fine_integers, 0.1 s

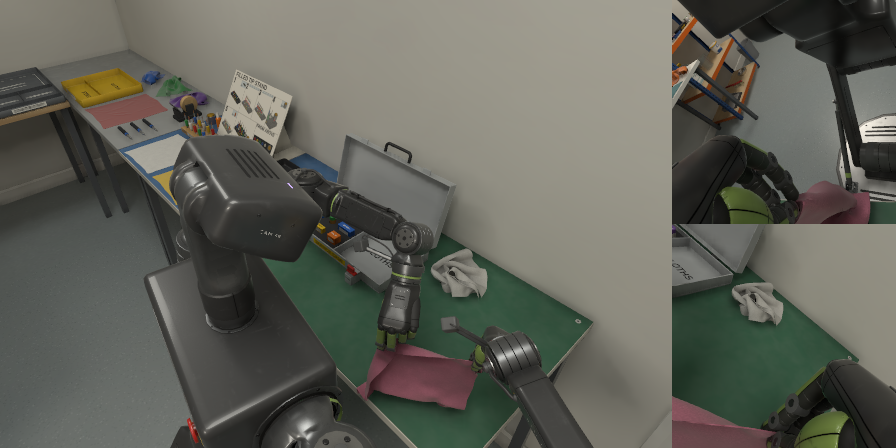R 438 -98 171, -9 17 -98, 88 47 0, 0, tips 16 43 124, 26 50 126, 6 45 125, -10 43 56, -22 42 51. L 325 40 172, 1 0 -100, 76 65 0, 0, tips 17 -50 122, 23 -62 124, 4 -51 123, -10 -43 56, -22 -42 51. Base. Camera -51 -407 937, 39 68 -62, 86 -52 -2
43807,-9826,17070,-15266,-25466,-1431,0,1637,4345,12437,2650,4961,12551,584,4547,12468,-980,4257,5575,-2183,4175,5092,32514,4001,17208,13073,28508,46,0,1727,-5035,12190,2343,-6248,12412,443,-5050,12344,-972,-4337,5566,-2184,-4167,5067,0,0,0

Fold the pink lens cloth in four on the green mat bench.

45038,-9015,14710,-15345,-25575,-1263,0,1915,7412,10776,1793,3290,11762,430,3305,11665,-1021,4201,5615,-2117,4088,5175,33810,4915,14711,12951,28577,48,0,1885,-7279,10872,2172,-5137,12029,457,-3976,11764,-993,-4295,5566,-2149,-4168,5064,-2,1,-2
